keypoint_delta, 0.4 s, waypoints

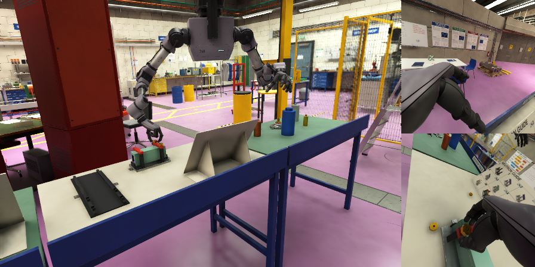R -303 441 1406, -1 100 0, 99 1 -11, 34, tips 15 22 124, 23 71 125, 5 71 125, -11 40 66, -27 38 60. L 386 142 1269, -58 66 -48, -44 24 87, 96, tips 15 12 123, 26 -105 124, 5 -106 125, -16 -106 122, -40 -102 103. Base. Camera 569, -1 28 96, 100 4 0

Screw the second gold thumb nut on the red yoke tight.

R499500498514500456491499549t500500500i500501499m500500500r500500500l500500500 L501501500500499499499497500t500500500i500500500m500500500l500500500 B500500500
